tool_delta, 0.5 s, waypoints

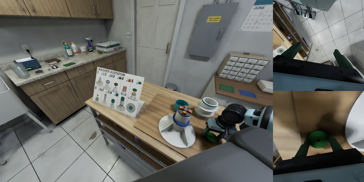R 442 538 268, 0 100 0, -95 0 32, 63. L -331 138 15, 0 100 0, -96 0 -30, 110. Base. Head -17 37. Camera 563, 0 60 80, 100 0 0

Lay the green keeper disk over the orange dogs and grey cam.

R500500439500500500495 B500500500
